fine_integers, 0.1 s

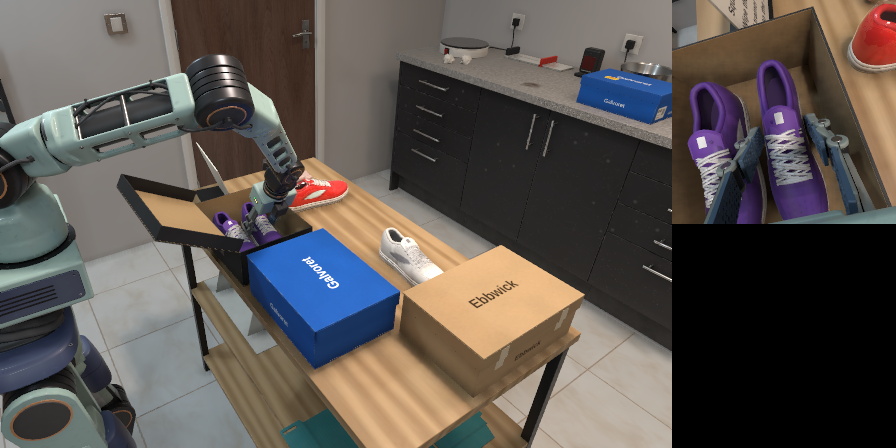R 543 177 51, -1 53 -85, 100 3 1, 60. Base. Camera 79 -855 762, 48 70 -53, 83 -56 2
54269,17682,5130,-18670,-19344,-5474,5962,0,0,0

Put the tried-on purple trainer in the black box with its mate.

54272,17695,5052,-18690,-19354,-5464,6259,1,-7,0
